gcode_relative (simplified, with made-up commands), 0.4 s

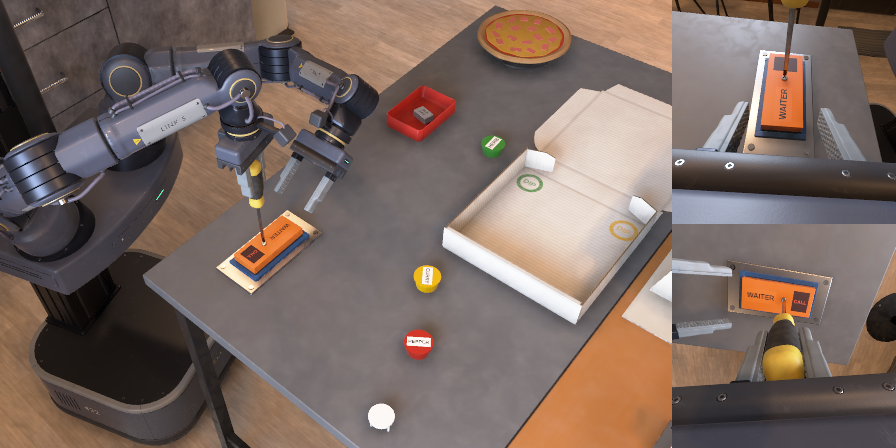R 513 -57 196, 1 0 -100, -8 -100 0, 29. L 544 32 88, -26 -78 -57, -95 32 0, 69. Camera 1039 -834 1085, -29 61 -74, 92 39 -4

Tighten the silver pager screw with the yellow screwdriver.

T1 G91 G1 X-0.1 Y0.5 Z-1.0 A0.2 B-0.3 C9.6 S0.0
